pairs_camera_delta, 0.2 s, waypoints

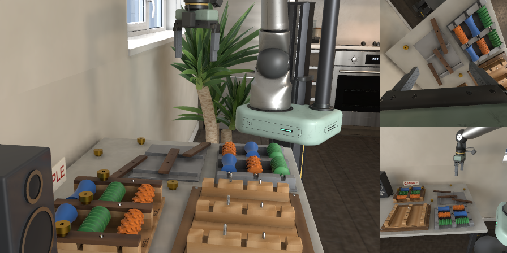R 15 -196 1166, -2 97 26, 80 17 -58, 110. Base. Camera 409, 2 -97 -26

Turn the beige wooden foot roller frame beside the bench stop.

position x=+1 y=+4 z=-5 rotation rx=-0.2 ry=-0.5 rz=-0.2 | base forward=+0 left=+0 turn_left=+0.0
